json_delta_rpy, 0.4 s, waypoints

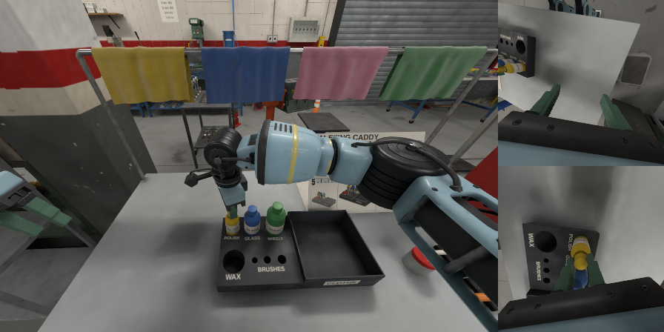R 495 29 942, 0 0 -100, 94 34 -1, 22. L 417 410 1022, 1 -36 -93, 0 93 -36, 75. Base. Camera 195 -5 1336, 79 -4 -62, -5 -100 0

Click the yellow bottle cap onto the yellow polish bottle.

{"right": {"position": {"x": -0.1, "y": 0.1, "z": -5.3}, "grip": 0.00}}
